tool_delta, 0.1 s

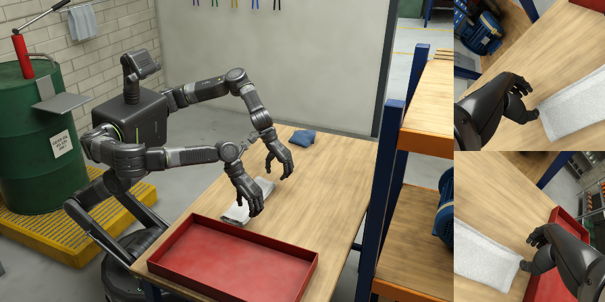R 29 874 1128, -16 98 9, 84 18 -51, 43, tips 15 18 124, 21 76 125, 4 76 126, -13 76 122, -27 78 109. L 146 873 1328, -15 98 10, -84 -18 51, 43, tips 15 -18 125, 21 -76 125, 4 -76 125, -13 -76 122, -28 -78 109. Base. Camera 953, -2 50 87, 100 5 0

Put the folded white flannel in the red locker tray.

R501468507481500500503t500498500i500502500m500502500r500502500l500501500 L501532507519500500503t500502500i500498500m500498500r500498500l500498500 B500500500
